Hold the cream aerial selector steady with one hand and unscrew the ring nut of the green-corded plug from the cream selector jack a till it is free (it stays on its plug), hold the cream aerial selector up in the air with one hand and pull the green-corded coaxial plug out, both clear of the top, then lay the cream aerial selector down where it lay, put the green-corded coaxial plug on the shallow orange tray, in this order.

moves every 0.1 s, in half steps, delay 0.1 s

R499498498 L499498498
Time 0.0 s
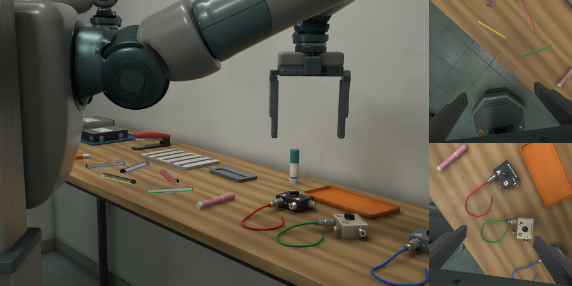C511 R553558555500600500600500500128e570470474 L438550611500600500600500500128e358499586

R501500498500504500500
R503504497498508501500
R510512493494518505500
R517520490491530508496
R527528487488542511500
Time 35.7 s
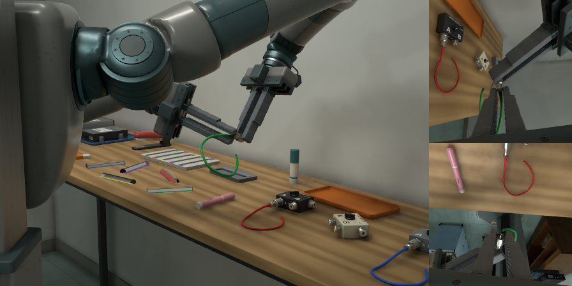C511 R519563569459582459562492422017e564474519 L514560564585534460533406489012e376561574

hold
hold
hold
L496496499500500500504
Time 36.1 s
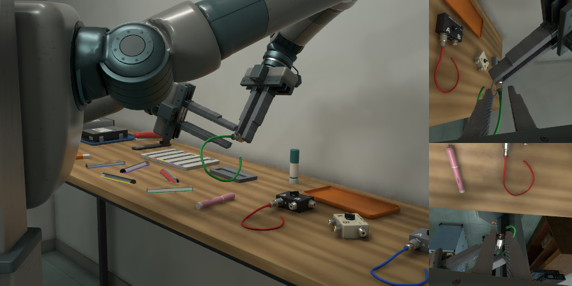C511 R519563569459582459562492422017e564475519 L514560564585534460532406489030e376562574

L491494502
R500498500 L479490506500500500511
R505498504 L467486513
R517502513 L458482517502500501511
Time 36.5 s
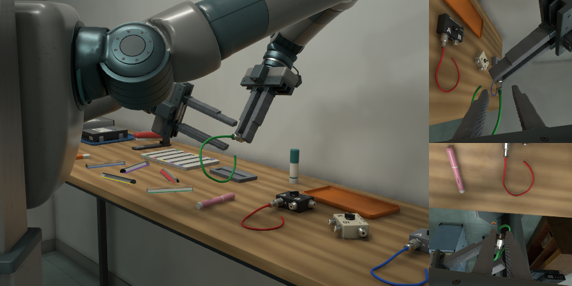C511 R519563569459582459562492422017e564475520 L512559564585534460532406489045e375562575

R531506522500502500500 L455480518
R544508527501506498500 L460482515500500500504
R554508530501514498500 L469486512
R559504526501526496500 L479490506
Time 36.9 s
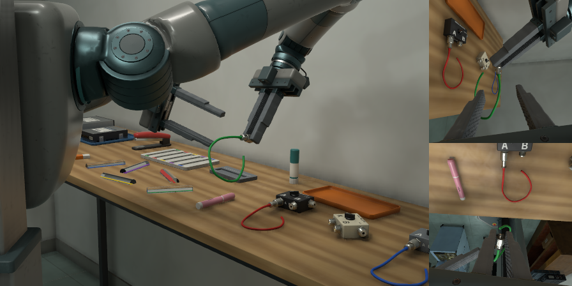C511 R525564573458581460560492421017e563476522 L505556568585534461533406489060e369560576

R561498520499540496500
R561494512500552494500
R560490509500560494500
R560492507502562494500
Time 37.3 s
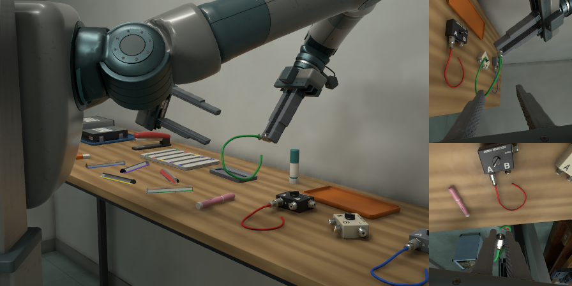C511 R536564577451583471538490408017e566479518 L503556569585534461532406489060e367560577

R562490508502564494500
R562490508500564494500
R563490506500564494500e519512435
R563490506500564492500
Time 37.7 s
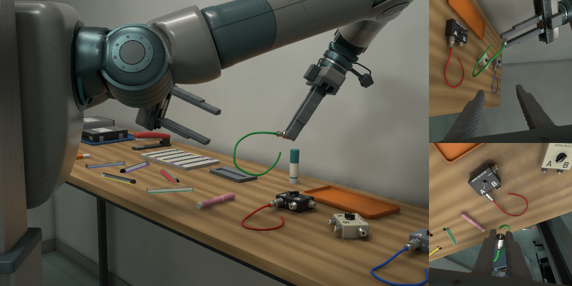C511 R547563579447584492500490400017e572483504 L503556569585534461532406489060e367560577

R565490506500564492500
R567490507500564492500
R569490506500564494500
R569490506500564494500e503496449
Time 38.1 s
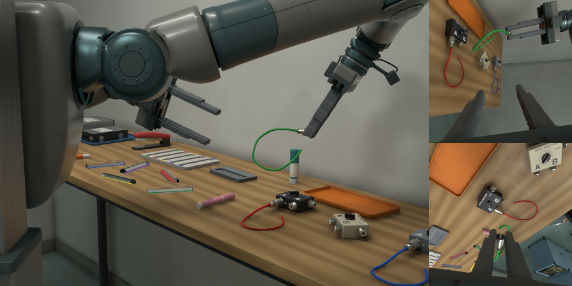C511 R559562581451586512461491408017e574483492 L503556569585534461532406489060e367560577

R570490504500564494500e499488454
R570490504500564492500
R572488504502564492500
R570492504502562492500
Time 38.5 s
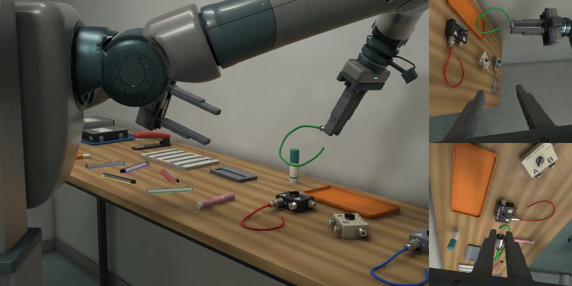C511 R572561582463588529429493430017e574480483 L503556569585534461532406489060e367560577

R568498503502560494500
R558516500500552494500e495488490
R546540499499542496500e503510497
R530564498501528498500e511528505
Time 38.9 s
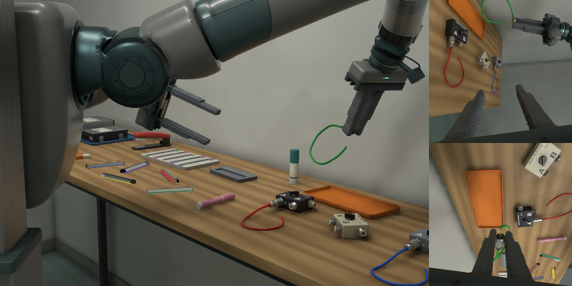C511 R583562583478589540409496459017e572473480 L503556569585534461532406489060e367560577

R515580498
R504578499501506498500
R499562498
R499536498
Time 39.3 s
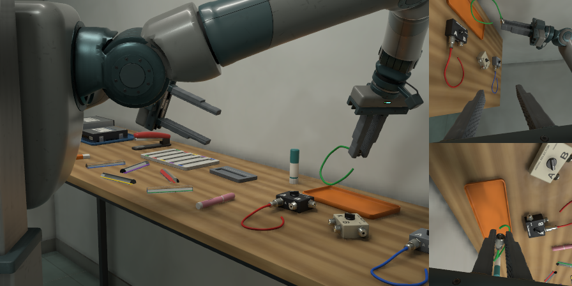C511 R586576583482589542405497467017e574479481 L503556569585534461533406489060e367560577

R499514498
hold
hold
hold
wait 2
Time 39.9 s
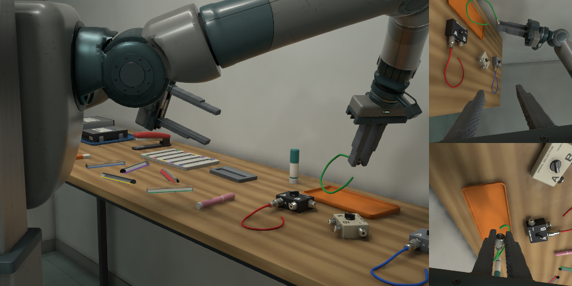C511 R586579583483589542405497468017e574481482 L503556569585534461532406489060e367560577

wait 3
R500504500
R504516501
R512534503
R520548504
R525560507502500501500
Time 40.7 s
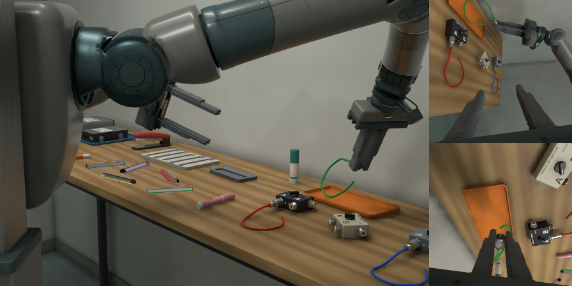C511 R588583584483589542406497467017e575484482 L503556569585534461532406489060e367560577

R527566508
R527568508
R526564505
R520556504
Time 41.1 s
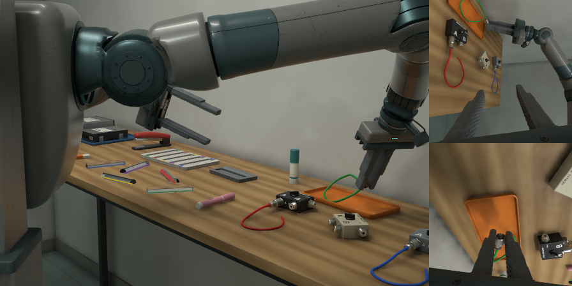C511 R593595586482589542406497467017e578495485 L503556569585534461533406489060e367560577

R514546502
R506534502
R502524499
R499516498
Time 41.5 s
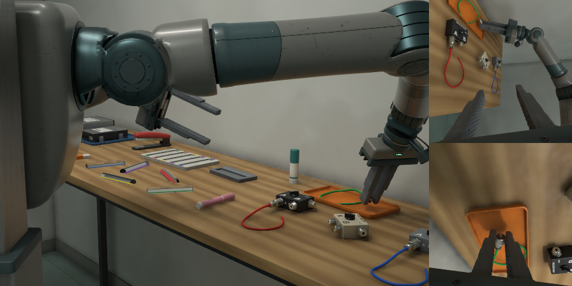C511 R595603587482589543406497467017e579505486 L503556569585534461533406489060e367560577

R499508498
R497502497
R497498497500498500510
R497496497500498500509
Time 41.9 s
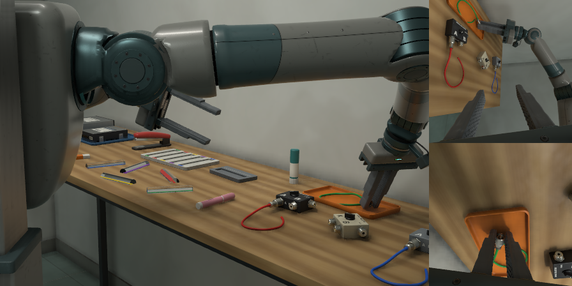C511 R595606587483589543405497467017e580507486 L503556569585534461532406489060e367560577

R499496498
hold
hold
hold
